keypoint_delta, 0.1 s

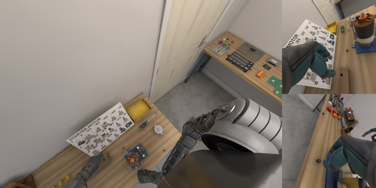R 14 961 -172, -11 96 27, -93 0 -36, 11, tips 15 28 124, 16 65 125, 6 43 74, -10 40 66. L -275 853 -99, 0 100 0, -37 0 -93, 38, tips 15 -20 124, 23 -73 125, 6 -73 125, -10 -40 66. Base. Camera 1026, 0 90 43, 100 0 0

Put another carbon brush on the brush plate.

R500505500505500502496500498t500500500i500500500m500500499r500500500 L500500500501500504498500496t500500500i500499500m500500500r500500500 B500500500
